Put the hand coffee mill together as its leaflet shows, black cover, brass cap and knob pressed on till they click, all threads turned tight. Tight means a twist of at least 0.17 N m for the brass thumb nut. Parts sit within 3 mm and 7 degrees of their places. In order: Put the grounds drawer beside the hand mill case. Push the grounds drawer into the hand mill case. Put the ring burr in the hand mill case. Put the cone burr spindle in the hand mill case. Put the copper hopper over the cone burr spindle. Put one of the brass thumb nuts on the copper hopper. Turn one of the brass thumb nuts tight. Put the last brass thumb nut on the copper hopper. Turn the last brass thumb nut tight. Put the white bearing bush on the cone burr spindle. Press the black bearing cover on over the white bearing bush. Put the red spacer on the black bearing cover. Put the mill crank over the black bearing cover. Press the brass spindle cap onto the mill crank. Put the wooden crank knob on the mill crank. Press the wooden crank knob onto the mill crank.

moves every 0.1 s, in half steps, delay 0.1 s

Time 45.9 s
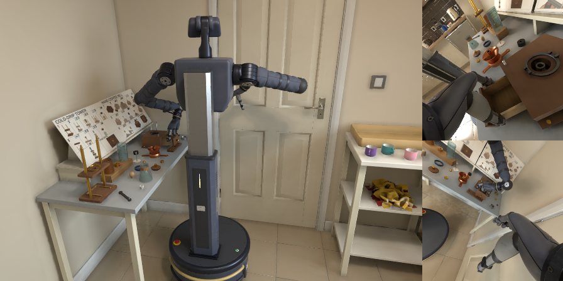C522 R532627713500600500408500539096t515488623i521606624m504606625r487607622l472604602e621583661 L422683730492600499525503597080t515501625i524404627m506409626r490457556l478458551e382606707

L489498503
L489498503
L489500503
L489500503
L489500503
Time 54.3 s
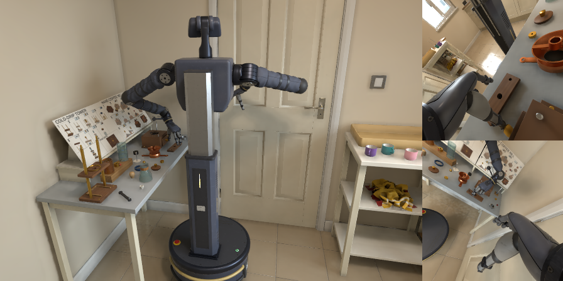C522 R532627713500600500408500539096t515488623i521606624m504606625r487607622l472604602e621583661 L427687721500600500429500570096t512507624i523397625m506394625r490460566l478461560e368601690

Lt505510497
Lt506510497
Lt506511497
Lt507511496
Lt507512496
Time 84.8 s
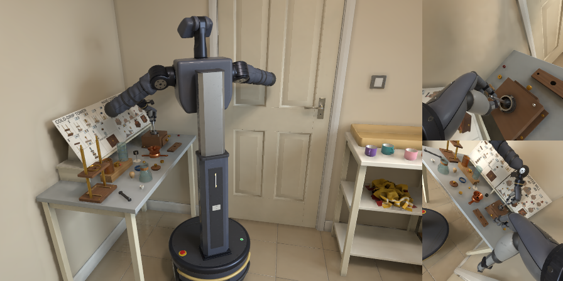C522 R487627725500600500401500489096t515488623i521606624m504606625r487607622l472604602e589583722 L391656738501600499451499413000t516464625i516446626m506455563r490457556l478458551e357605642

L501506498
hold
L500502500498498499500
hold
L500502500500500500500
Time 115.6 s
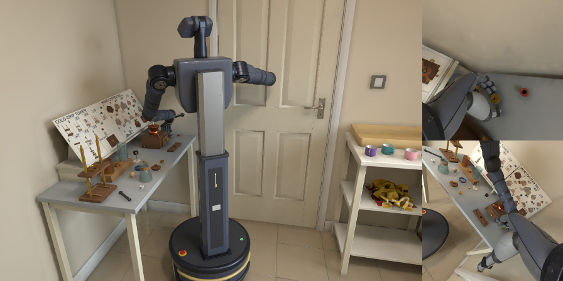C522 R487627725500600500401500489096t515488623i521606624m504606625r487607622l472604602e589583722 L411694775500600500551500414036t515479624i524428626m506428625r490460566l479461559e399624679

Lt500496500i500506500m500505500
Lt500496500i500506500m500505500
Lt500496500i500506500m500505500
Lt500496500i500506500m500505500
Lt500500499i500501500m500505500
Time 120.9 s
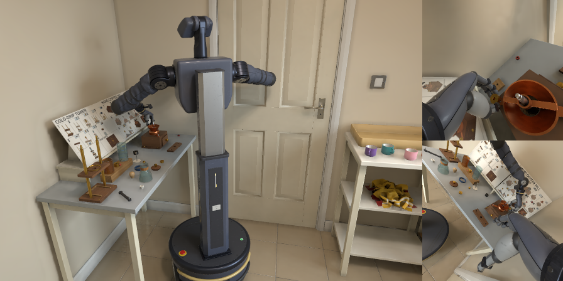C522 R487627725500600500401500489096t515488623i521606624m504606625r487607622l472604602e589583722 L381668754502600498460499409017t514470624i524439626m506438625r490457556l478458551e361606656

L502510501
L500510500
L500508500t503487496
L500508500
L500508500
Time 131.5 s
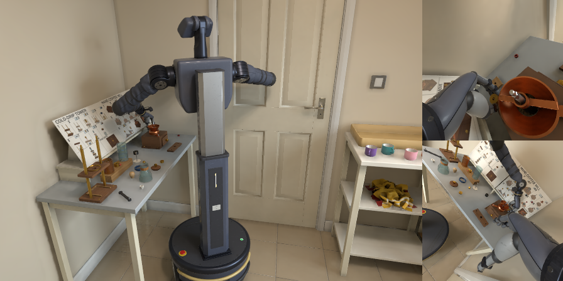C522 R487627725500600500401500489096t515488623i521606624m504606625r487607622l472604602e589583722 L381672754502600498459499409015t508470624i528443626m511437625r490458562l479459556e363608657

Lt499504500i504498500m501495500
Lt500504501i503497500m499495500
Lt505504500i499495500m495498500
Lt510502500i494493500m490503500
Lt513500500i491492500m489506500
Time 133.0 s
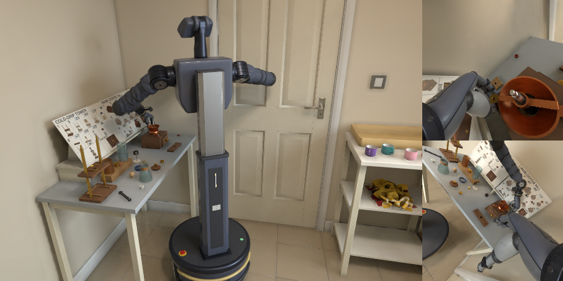C522 R487627725500600500401500489096t515488623i521606624m504606625r487607622l472604602e589583722 L381672755502600498459499409016t516470625i522438626m505440625r490458562l479459556e363608657

Lt495486496i501511497m504504498
Li500511497m503504498
Li499511498
Lt498500500i502502500m502498500
Lt498503500i504500500m501495500
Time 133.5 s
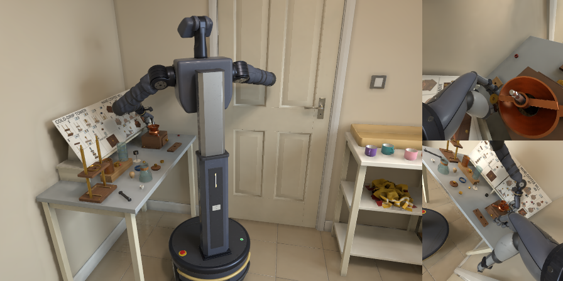C522 R487627725500600500401500489096t515488623i521606624m504606625r487607622l472604602e589583722 L381672754502600498460499409015t509470624i528443626m511437625r490458562l479459556e363608657

Lt499504500i504498499
Lt502504500i501496500m496497500
Lt508503500i496493500m492501500
Lt512501500i491492500m489504500
Lt512499500i491494500m491506500
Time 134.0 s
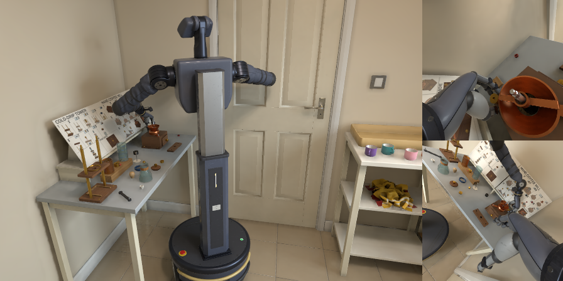C522 R487627725500600500401500489096t515488623i521606624m504606625r487607622l472604602e589583722 L381672754502600498459499409025t513475624i529437626m506433625r490458562l479459556e363608657

Lt506495499i493499499m496506499
Lt501490498i496505499m501508498
Lt498485497i498510498m504509497
Lt495489498i499510498m503506498
Lt495490498m502504499
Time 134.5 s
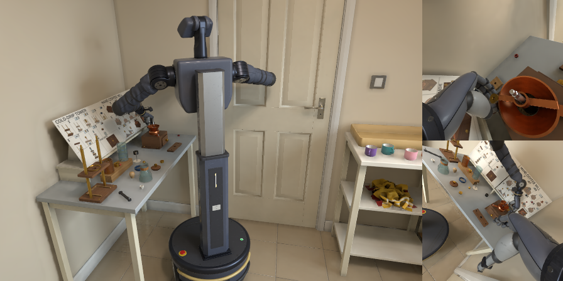C522 R487627725500600500401500489096t515488623i521606624m504606625r487607622l472604602e589583722 L381672754502600498459499409015t520469624i520437625m502442624r490458562l479459556e363608657

Lt495489497i501509498m502503499
Lt495489497i502510498m503503499
Lt494488497i502510498m504503498
Li502511498m504503498
Lt495486496i502511497m504504497
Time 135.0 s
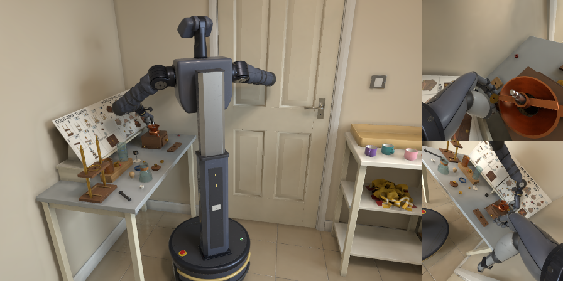C522 R487627725500600500401500489096t515488623i521606624m504606625r487607622l472604602e589583722 L381672755502600498460499409016t515470624i523438626m506439625r490458562l479459556e363608657

Lt496485496i501511497m504504497
Li499511497
Lt498499500i501503500m502499500
Lt498502500i503500500m501497500
Lt499504500i504499500m500495500
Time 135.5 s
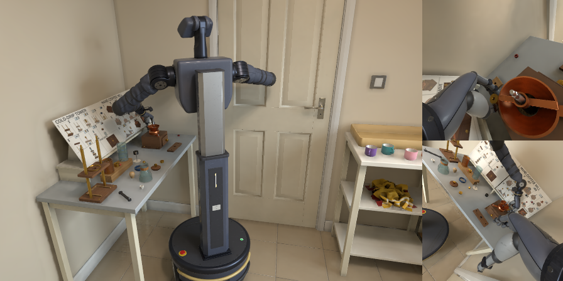C522 R487626725500600500401500489096t515488623i521606624m504606625r487607622l472604602e589583722 L381672754502600498460499409016t508470624i529443626m512436625r490458562l479459556e363608657

Lt501504500i502498500m498496500
Lt506503500i498495500m493499500
Lt511502500i493492500m490503500
Lt513500500i491492500m490506500
Lt509497500i492496500m494506500
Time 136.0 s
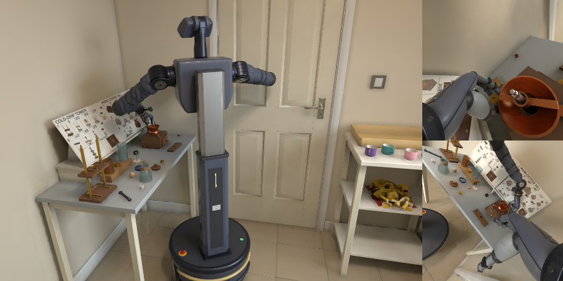C522 R487627725500600500401500489096t515488623i521606624m504606625r487607622l472604602e589583722 L381672754502600498459499409025t516475624i527436626m503434625r490458562l479459556e363608657

Lt503492499i495503499m499507499
Lt498487497i497509498m503509498
Lt497486497i498510498m504509498
Lt494489498i500510498m503504499
hold
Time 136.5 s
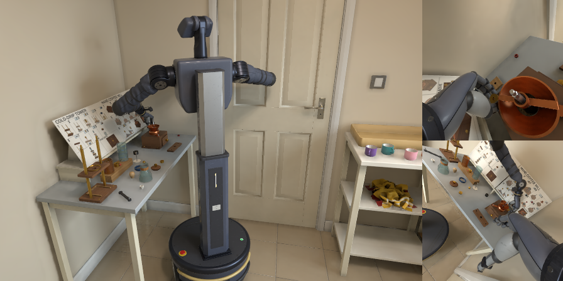C522 R487627725500600500401500489096t515488623i521606624m504606625r487607622l472604602e589583722 L381672754502600498459499409015t520469624i519437625m502442625r490458562l479459556e363608657

Lt494489497i502510498m502503498
Lt494488496m503503497
Li502510497m504503497
Lt495487496i502511497m504504498
Lt495486496i501512497m504504498
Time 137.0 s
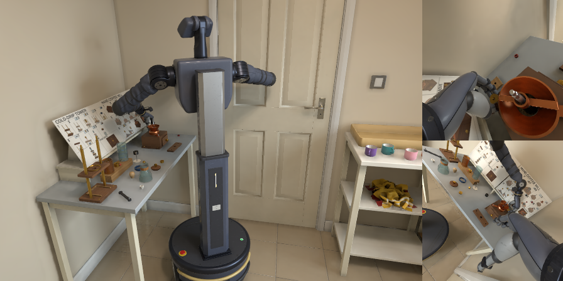C522 R487627725500600500401500489096t515488623i521606624m504606625r487607622l472604602e589583722 L381672754502600498459499409016t515470624i524439626m506438625r490458562l479459556e363608657

Li500511498
Li498510498m501505498
Lt498501500i502501500m502498500
Lt498504501i504499500m501495500
Lt499504500i504498499
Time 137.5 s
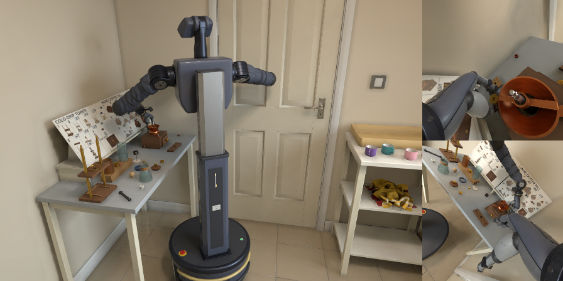C522 R487627725500600500401500489096t515488623i521606624m504606625r487607622l472604602e589583722 L381672754502600498460499409017t508471624i529443626m512436625r490458562l479459556e363608657

Lt503504500i500496500m496498500
Lt509502500i495493500m491502500
Lt513500500i491492500m489505500
Lt511498500i491495500m492506500
Lt505494499i494500499m497506499
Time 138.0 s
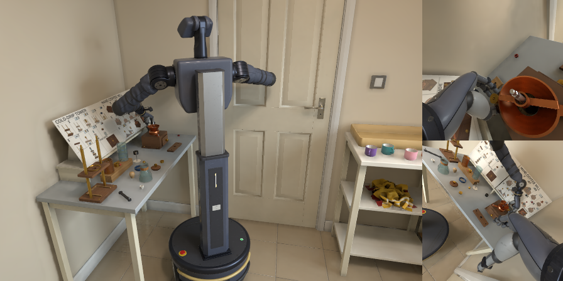C522 R487627725500600500401500489096t515488623i521606624m504606625r487607622l472604602e589583722 L381672754502600498459499409024t518475624i524435626m501436625r490458562l479459556e363608657

Lt500489498i497506499m501507498
Lt497486497i498510498m503508497
Lt495489497i499510498m503505498
Lt495490498m503504499
Lt495490497i501509498m503503499
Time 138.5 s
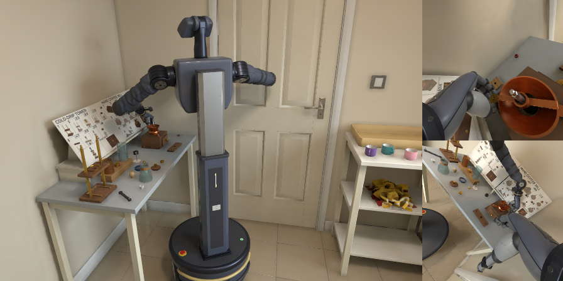C522 R487627725500600500401500489096t515488623i521606624m504606625r487607622l472604602e589583722 L381672754502600498459499409015t519469624i519437625m502442624r490458562l479459556e363608657

Lt494489497i502510498m503503499
Li503510498m504503498
Lt494487496i502511497
Lt495486496i501511497m504504497
Li500511497
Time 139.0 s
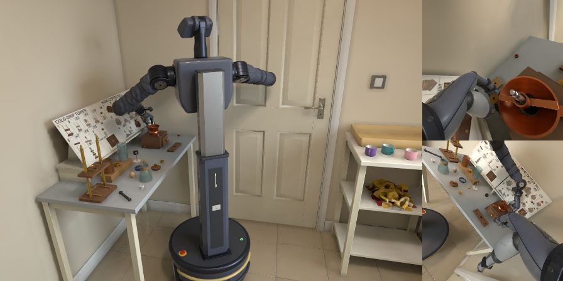C522 R487627725500600500401500489096t515488623i521606624m504606625r487607622l472604602e589583722 L381672755502600498460499409016t514470624i525440626m507439625r490458562l479459556e363608657

Lt498485497i499511498m502505498
Lt498500500i502502500m502499500
Lt498503500i504500500m501496500
Lt498504500i504498500m500495500
L500502500t501504500i501497500m497497500
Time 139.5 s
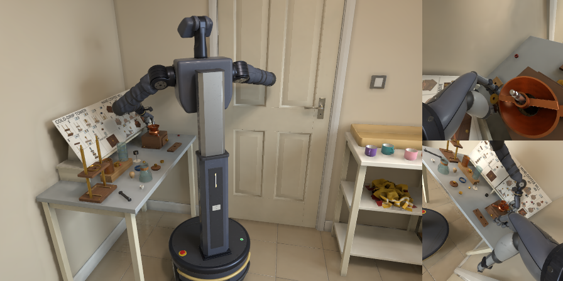C522 R487627725500600500401500489096t515488623i521606624m504606625r487607622l472604602e589583722 L381672754502600498460499409018t508472624i531443626m512434625r490458562l479459556e363608657

Lt507503500i496494500m493500500
Lt512501500i492492500m490504500
Lt513499500i491493500m491506500
Lt508496499i493497499m495506499
Lt502491499i496504499m500507499
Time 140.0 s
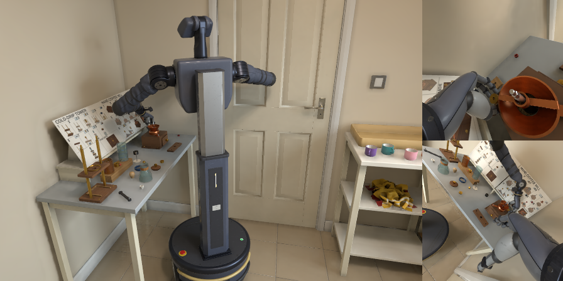C522 R487627725500600500401500489096t515488623i521606624m504606625r487607622l472604602e589583722 L381672754502600498459499409025t518475624i524434626m501436625r490458562l479459556e363608657

Lt498486497i498509498m503508498
Lt497486497i498510498m504508498
Lt494490497i499509498m503504498
Lt494490497i501509498
Lt494489497i502510498m502503498
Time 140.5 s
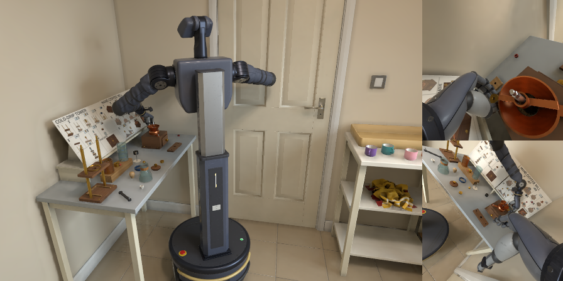C522 R487627725500600500401500489096t515488623i521606624m504606625r487607622l472604602e589583722 L381672755502600498459499409015t520469624i519437625m503441625r490458562l479459556e363608657

Lt494488497i502510498m503503498
Lt494487497i502510498m504503498
Lt495486496i502511497m504504497
Lt496486496m504504497
Lt497485496i499510498m503505498
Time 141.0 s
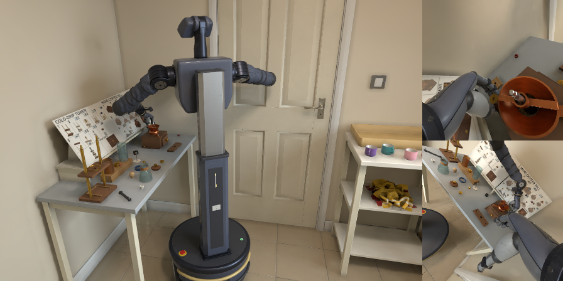C522 R487627725500600500401500489096t515488623i521606624m504606625r487607622l472604602e589583722 L381672754502600498460499409016t512470624i526441626m508437625r490458562l479459556e363608657

Li498510498
Lt498501500i503501500m501498500
Lt498504500i504499500m500495500
Lt500504500i503497500m499496500
Lt505504500i499495500m495498500
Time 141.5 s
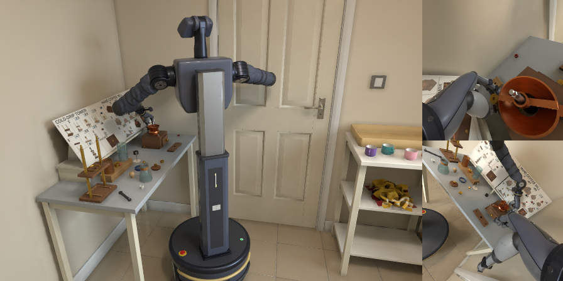C522 R487627725500600500401500489096t515488623i521606624m504606625r487607622l472604602e589583722 L381672754502600498459499409019t507472624i531443626m512433625r490458562l479459556e363608657

Lt510502500i494492500m490502500
Lt513500500i491492500m489505500
Lt510498500i492495500m493506500
Lt504494499i495502499m498507499
Lt499488498i497508498m502508498
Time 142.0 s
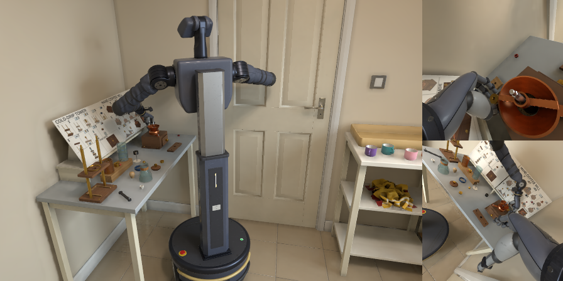C522 R487627725500600500401500489096t515488623i521606624m504606625r487607622l472604602e589583722 L381672754502600498459499409023t521473624i522433626m499437625r490458562l479459556e363608657

Lt497485497i498510498m504509497
Lt494489497i499509498m503505498
Li500509498m503503499
Lt494489497i501509498
Li502510498m503503498
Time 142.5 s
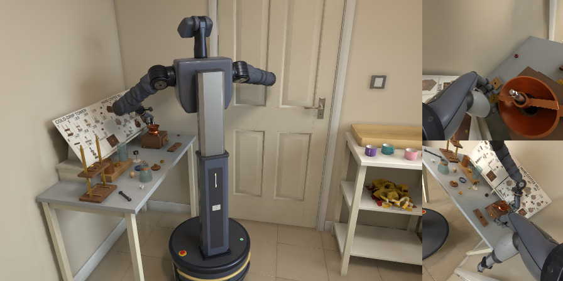C522 R487627725500600500401500489096t515488623i521606624m504606625r487607622l472604602e589583722 L381672754502600498459499409015t519470624i520437626m503441625r490458562l479459556e363608657

Lt494488497i502510498m504503498
Lt495487496i502511497m504503497
Lt495486496i501511497m504504497
Lt497485496i500511497
Lt498485496m502505498
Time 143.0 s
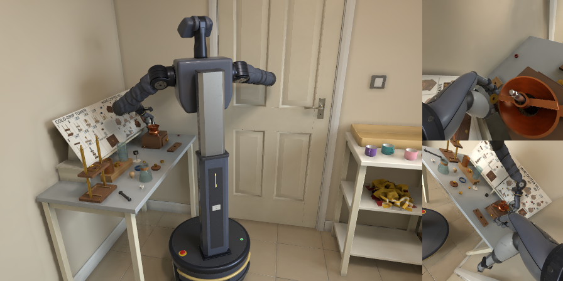C522 R487627725500600500401500489096t515488623i521606624m504606625r487607622l472604602e589583722 L381672754502600498459499409016t511470624i526441626m509437625r490458562l479459556e363608657

Lt498500500i502502500m502498500
Lt498503500i504500500m501495500
Lt499504500i504499500m500495500
Lt502504500i501496500m496497500
Lt508503500i496493500m492501500
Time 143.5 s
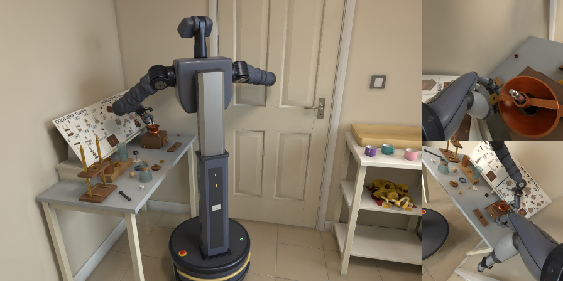C522 R487627725500600500401500489096t515488623i521606624m504606625r487607622l472604602e589583722 L381672754502600498459499409021t507473624i531442626m512432625r490458562l479459556e363608657

Lt512501500i492492500m489505500
Lt512499500i491494500m491506500
Lt507495500i494499500m496506500
Lt501490499i496505499m501507499
Lt497486497i498510498m504509497
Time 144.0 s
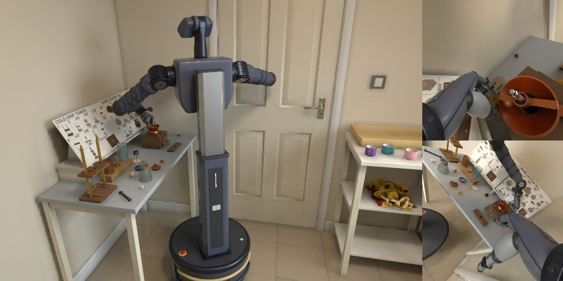C522 R487627725500600500401500489096t515488623i521606624m504606625r487607622l472604602e589583722 L381672754502600498459499409020t521472624i521434626m499439625r490458562l479459556e363608657

Lt494488497i499510498m504506498
hold
Lt495489497i501509498
Lt495489496i501509497m503503498
Lt494488497i502510498m504503498
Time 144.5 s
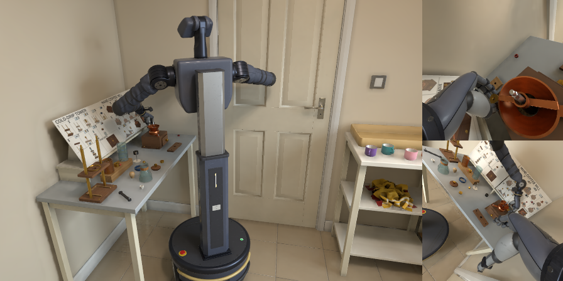C522 R487627725500600500401500489096t515488623i521606624m504606625r487607622l472604602e589583722 L381672755502600498459499409015t518470624i521438626m503441625r490458562l479459556e363608657

Li502510498m504503498
Lt495486497i502511498m504504498
Lt496485496i500511497
Lt497485496m502505498
Lt497499500i501502500m502499500
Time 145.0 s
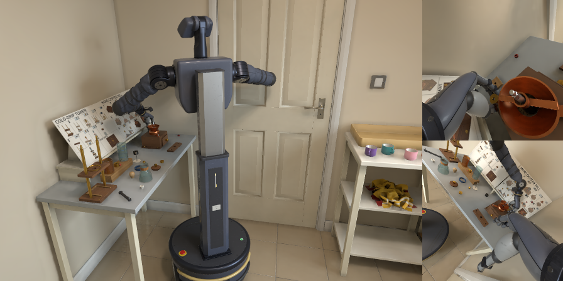C522 R487627725500600500401500489096t515488623i521606624m504606625r487607622l472604602e589583722 L381672754502600498460499409015t511470625i527442626m510437625r490458562l479459556e363608657

Lt498502500i503500500m502497500
Lt498504500i504499500m501495500
Lt501503499i503498499m498496499
Lt506503500i498495500m493499500
Lt511502500i493492500m490503500
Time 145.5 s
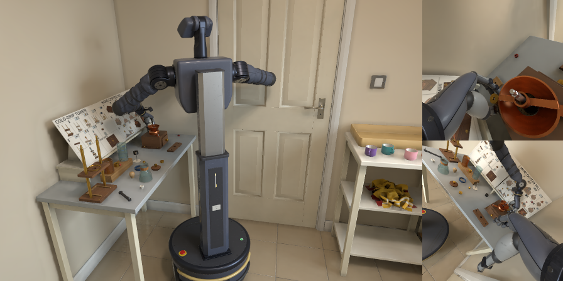C522 R487627725500600500401500489096t515488623i521606624m504606625r487607622l472604602e589583722 L381672755502600498459499409022t508474624i531441625m511432625r490458562l479459556e363608657

Lt513500500i491492500m490506500
Lt509497500i493496500m494506500
Lt503492499i495503499m499507499
Lt498487498i497509499m503508498
Lt497486497i498511498m504508497
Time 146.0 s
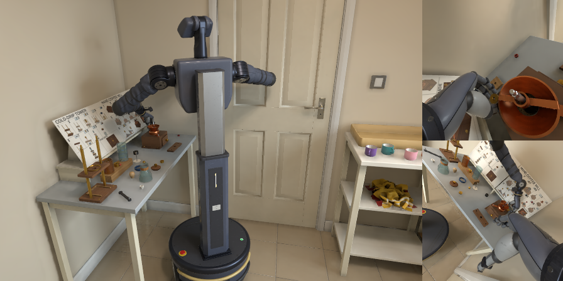C522 R487627725500600500401500489096t515488623i521606624m504606625r487607622l472604602e589583722 L381672754502600498459499409017t521470624i520435625m500440625r490458562l479459556e363608657

Lt494490497m503505498
Lt494490497i501509498m502504499
Lt494489497i502509498m502503499
Lt494488497i502510498m503503498
Lt494487496i502510497m504503497
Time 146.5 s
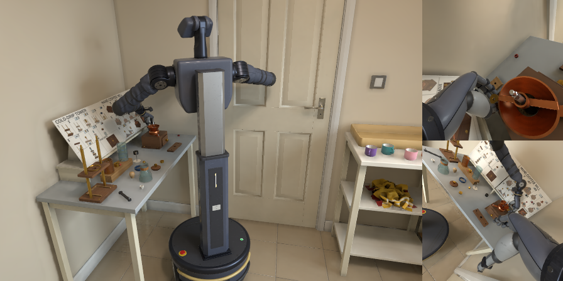C522 R487627725500600500401500489096t515488623i521606624m504606625r487607622l472604602e589583722 L381672755502600498459499409016t517470624i522438626m504440625r490458562l479459556e363608657

Li502511497m504504497
Lt496486496m504504497
Lt497485496i500510498m503505498
Li498510498
Lt498501500i502501500m501498500
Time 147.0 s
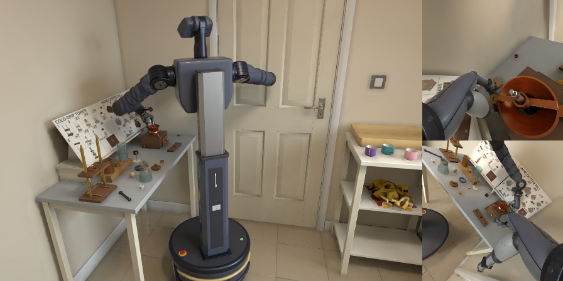C522 R487627725500600500401500489096t515488623i521606624m504606625r487607622l472604602e589583722 L381672754502600498460499409015t510470624i527442626m511437625r490458562l479459556e363608657

Lt498504500i504499500m500495500
Lt499504500i504498500
Lt503504500i500495500m496498500
Lt509502500i495493500m491502500
Lt513500500i491492500m489505500
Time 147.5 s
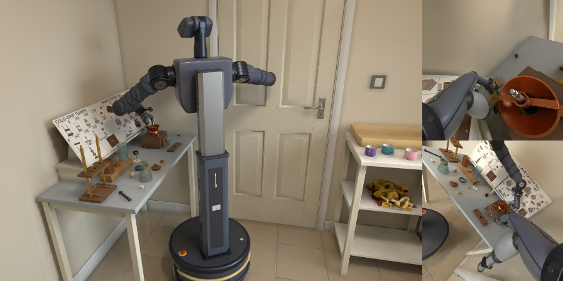C522 R487627725500600500401500489096t515488623i521606624m504606625r487607622l472604602e589583722 L381672755502600498459499409023t509474624i531440626m509432625r490458562l479459556e363608657

Lt511498500i491495500m492506500
Lt505495499i494500499m497506499
Lt500489498i497506498m502508498
Lt497486497i498510498m504509497
L500500500t494489498i499510499m503506499
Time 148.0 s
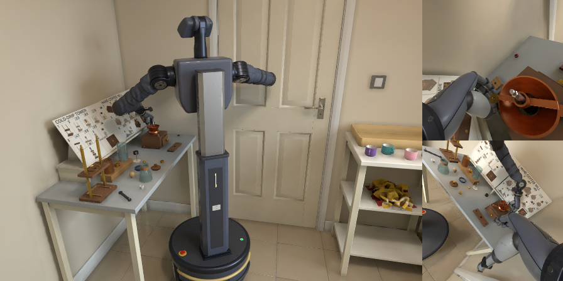C522 R487627725500600500401500489096t515488623i521606624m504606625r487607622l472604602e589583722 L381672754502600498459499409015t521469624i520436625m501442624r490458562l479459556e363608657

Lm502504499
Li501509497m502503498
Lt495488497i502509497m503503498
Lt495487496i503510497m504503497
Lt494487496i502510498m504503498
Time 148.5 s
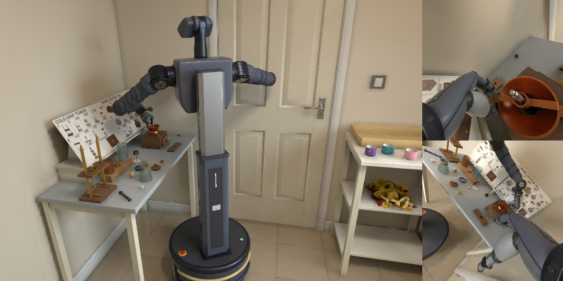C522 R487627725500600500401500489096t515488623i521606624m504606625r487607622l472604602e589583722 L381672755502600498459499409016t517470624i522439625m504440625r490458562l479459556e363608657

Lt495486496i501511498m504504498
Lt496486496i500511498m503505498
Lm502505498
Lt498500500i502502500m502499500
Lt498503500i504499499m501496499
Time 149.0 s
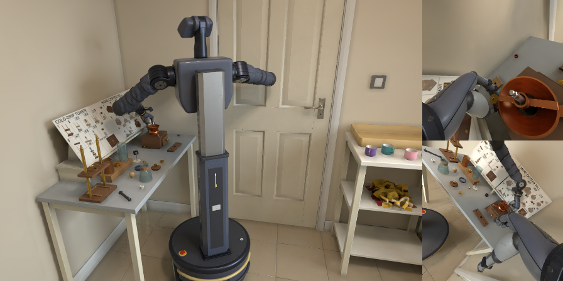C522 R487627725500600500401500489096t515488623i521606624m504606625r487607622l472604602e589583722 L381672754502600498459499409015t509470624i528443626m511437625r490458562l479459556e363608657

Lt498504500m500495499
Lt501503500i501497500m497497500
Lt507503500i497494500m493500500
Lt512501500i493492500m490504500
Lt512499500i491493500m490506500
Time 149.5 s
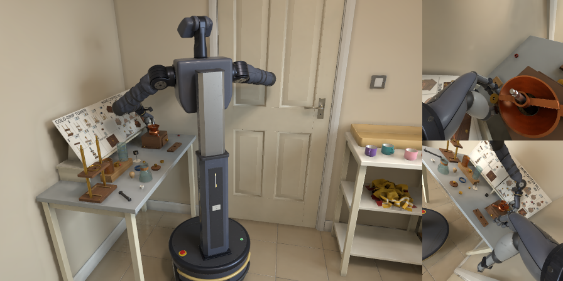C522 R487627725500600500401500489096t515488623i521606624m504606625r487607622l472604602e589583722 L381672755502600498459499409023t510474624i530440626m508432625r490458562l479459556e363608657

Lt507496500i493497500m495506500
Lt502491498i495504499m500507499
Lt498486497i497509498m503508498
Lt497486497i498510498m504508498
Lt495490498i500509498m503504499
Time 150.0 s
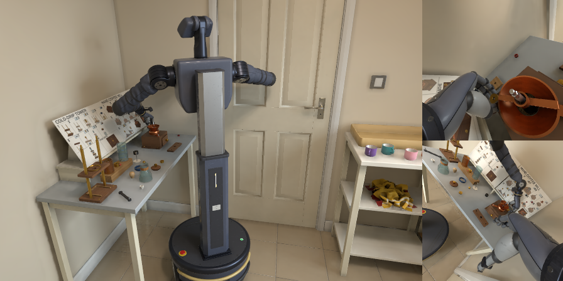C522 R487627725500600500401500489096t515488623i521606624m504606625r487607622l472604602e589583722 L381672754502600498459499409015t520469624i519436625m501442624r490458562l479459556e363608657

Lt495490497i501509498
Lt494489497i502510498m503503498
Lt494488497i502510498m503503498
Lt494487497i502511498m504503498
Lt495486496i502511497m504503497
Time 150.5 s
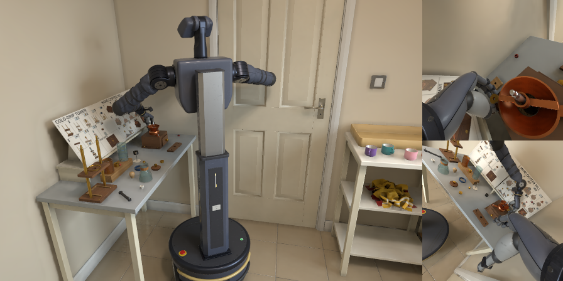C522 R487627725500600500401500489096t515488623i521606624m504606625r487607622l472604602e589583722 L381672755502600498460499409016t517470624i522438626m505440625r490458562l479459556e363608657

Lt496486496i501511497m504504497
Lt497485496i500511497
Lm501505498
Lt498502500i502501500m501497500
Lt498504500i504498500m500495500
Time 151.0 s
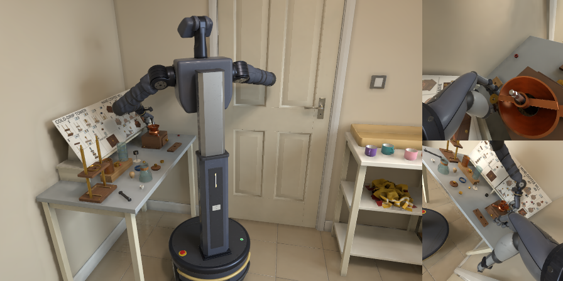C522 R487627725500600500401500489096t515488623i521606624m504606625r487607622l472604602e589583722 L381672754502600498459499409014t508469624i529444625m512436625r490458562l479459556e363608657

Lt500505500i503497500m499496500
Lt505504500i499494500m495498500
Lt511502500i494492500m491502500
Lt513500500i491492500m489505500
Lt510498500i492496500m493506500
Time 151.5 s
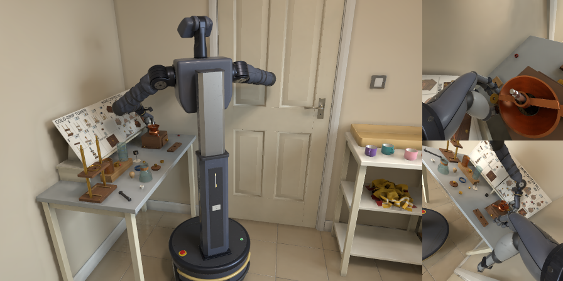C522 R487627725500600500401500489096t515488623i521606624m504606625r487607622l472604602e589583722 L381672755502600498459499409025t515475624i527436625m504433625r490458562l479459556e363608657

Lt504493499i494502499m498507499
Lt499488498i497508499m502508498
Lt497485497i498510499m504509498
Lt494489498i499510499m503505499
Li500509498m502503499
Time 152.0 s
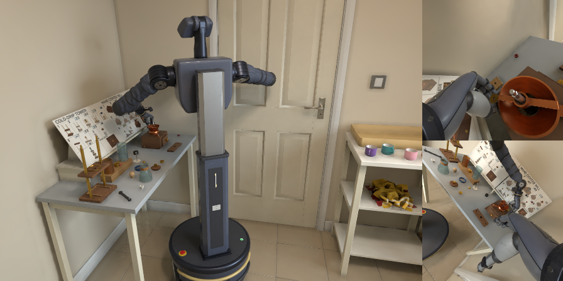C522 R487626725500600500401500489096t515488623i521606624m504606625r487607622l472604602e589583722 L381672754502600498459499409015t520469624i520437626m502442624r490458562l479459556e363608657

Lt494489497i501509497m502503498
Lt494488496i502510497m503503498
Li502510497m504503498
Lt495487496i502511498m504503498
Lt495486496i501511497m504504497
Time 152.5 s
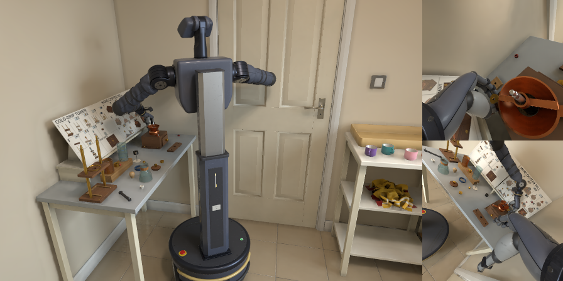C522 R487627725500600500401500489096t515488623i521606624m504606625r487607622l472604602e589583722 L381672755502600498460499409016t515470624i523439626m506439625r490458562l479459556e363608657

Lt496485496i500511497
Li499511497m502505498
Lt498500500i502502500m502498500
Lt498503500i504500500m501495500
Lt499504500i504498500m500495500
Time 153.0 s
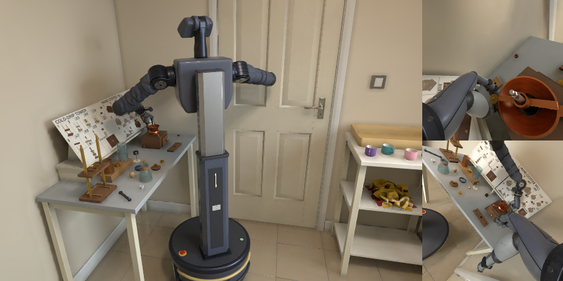C522 R487626725500600500401500489096t515488623i521606624m504606625r487607622l472604602e589583722 L381672754502600498460499409016t508471624i529443626m512436625r490458562l479459556e363608657

Lt502504500i501496500m496497500
Lt508503500i496493500m492501500
Lt512501500i492492500m489505500
Lt512499500i491494500m491506500
Lt507495499i493499499m496506499
